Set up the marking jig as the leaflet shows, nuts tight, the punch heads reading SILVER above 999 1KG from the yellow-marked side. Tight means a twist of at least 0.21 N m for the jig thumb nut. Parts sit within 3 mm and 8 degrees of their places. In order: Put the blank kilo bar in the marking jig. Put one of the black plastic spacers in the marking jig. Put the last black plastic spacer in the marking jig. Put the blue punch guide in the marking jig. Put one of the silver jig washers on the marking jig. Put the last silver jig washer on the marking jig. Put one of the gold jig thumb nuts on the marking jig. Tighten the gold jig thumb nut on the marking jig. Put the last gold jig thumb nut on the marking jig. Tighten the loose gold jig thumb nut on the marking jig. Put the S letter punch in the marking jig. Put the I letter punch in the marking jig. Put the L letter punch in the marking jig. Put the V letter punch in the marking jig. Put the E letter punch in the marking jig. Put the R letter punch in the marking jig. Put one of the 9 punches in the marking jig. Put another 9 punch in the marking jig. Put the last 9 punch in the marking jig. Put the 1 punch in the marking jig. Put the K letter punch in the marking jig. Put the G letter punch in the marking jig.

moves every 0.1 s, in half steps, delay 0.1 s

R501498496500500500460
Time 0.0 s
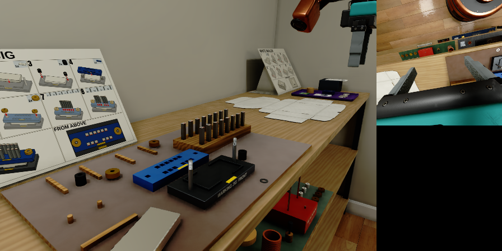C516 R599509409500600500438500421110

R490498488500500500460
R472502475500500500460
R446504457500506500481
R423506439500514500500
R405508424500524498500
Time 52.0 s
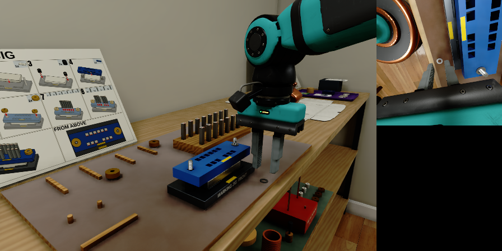C516 R536555365500600500423500564025

hold
hold
hold
R500512498
R500526500
R500534500
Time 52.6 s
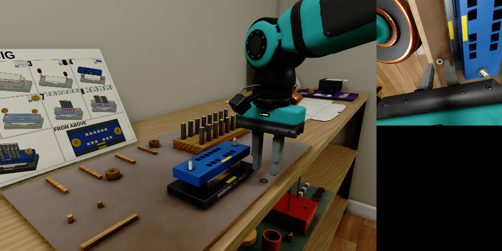C516 R536557365500600500423500564025

R502532500
R502520498
hold
hold
hold
R500500498500500500488
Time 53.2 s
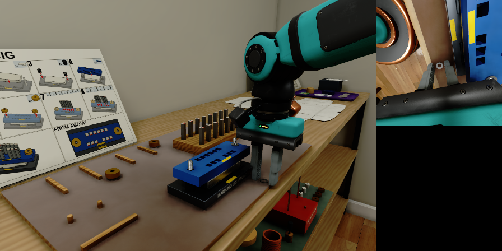C516 R536562365500600500423500564024

hold
hold
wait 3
R500482498
R500460498
R500428498
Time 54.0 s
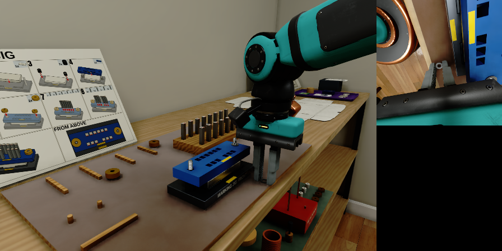C516 R536561365500600500423500564015

R500402498
R489384494
R474380488
R441402474
R411432461
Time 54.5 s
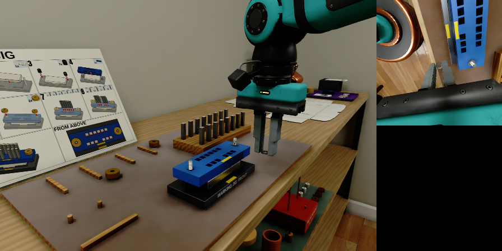C516 R535544365500600500423500564015

R386464451
R375484447
R375494447
R383502448
R402514456
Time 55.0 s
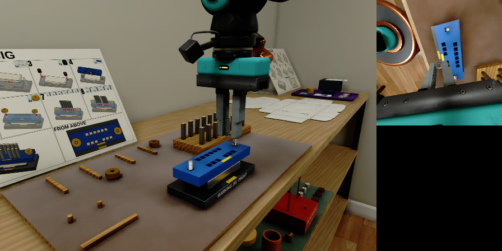C516 R515535357501600501423500564015

R425528465
R453538478
R478540488
R493528495
hold
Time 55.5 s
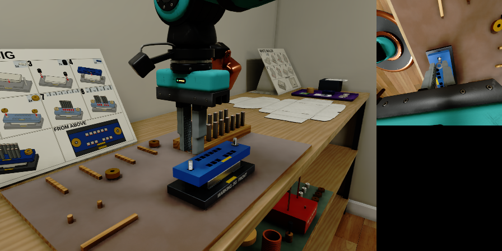C516 R500540350500600500423500564015

hold
hold
hold
R500502500
R500504498
R500508498
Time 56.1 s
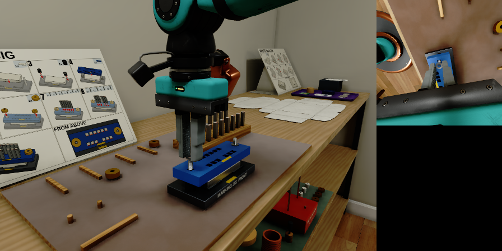C516 R500543350500600500423500564015

R502510498
R502512498
R502512500
R500514500
R500514498
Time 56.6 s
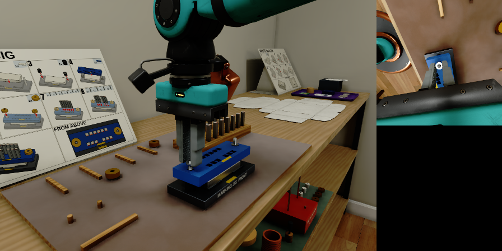C516 R500545350500600500423500564015

R500514498
R502512498
hold
hold
hold
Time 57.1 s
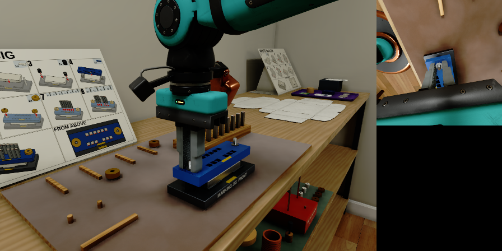C516 R500548350500600500423500564015

R500498498
hold
hold
R500498498500500500510
hold
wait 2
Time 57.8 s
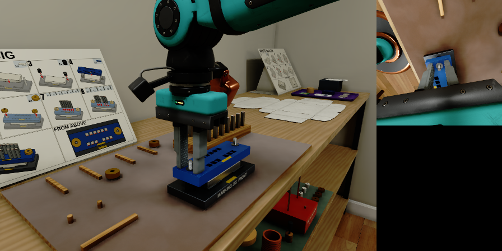C516 R500548350500600500423500564025

hold
hold
R502476498500500500514
R498454502500494500500
R480430509500466500500
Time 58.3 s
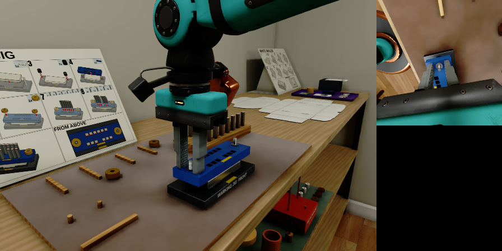C516 R500547350500600500423500564025

R458426521500428500500
R429444535500392500500
R407466546500370500500
R394486552500360500500
R388496553500356502500
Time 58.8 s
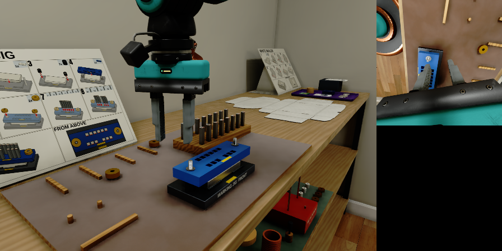C516 R491536355501600500402501521039

R388498555500354502500
R388504553500354502500
R395520550500352502500
R406544543500356502500
R434566532500368502500
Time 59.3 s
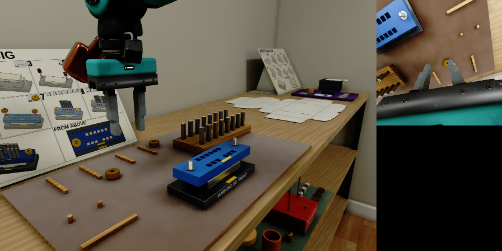C516 R469536366501600500429501430039

R462580520500390502500
R485576508500426502500
R496562501
R500538500
hold
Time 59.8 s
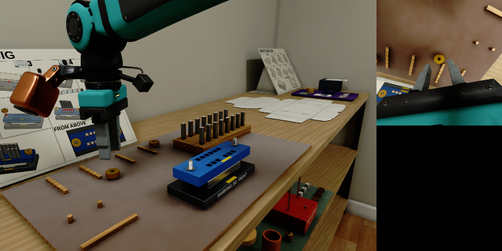C516 R460550370500600500491500400039

R502504498
hold
hold
hold
R500518498500498500500
R500536498
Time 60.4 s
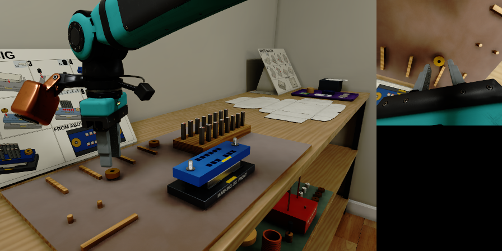C516 R460552370500600500492500400039

R500548500
R500544500
R502530500
R502516498
hold
